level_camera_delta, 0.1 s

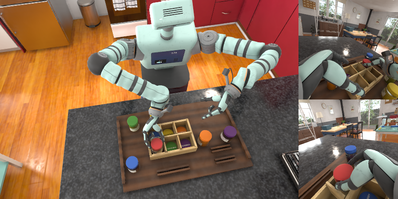R -13 765 288, 34 61 -72, -91 1 -42, 33, tips 12 6 105, 12 67 106, 5 38 52. L 188 674 397, -84 54 6, 7 0 100, 50, tips 13 5 105, 13 -80 107, 5 -36 63. Base. Camera 856, -4 83 56, 100 5 0

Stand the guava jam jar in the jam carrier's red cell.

R500493500500500500508t500493500i500509500m500500504 L478502505500501500496t500494501i500502500m500500499 B500500500
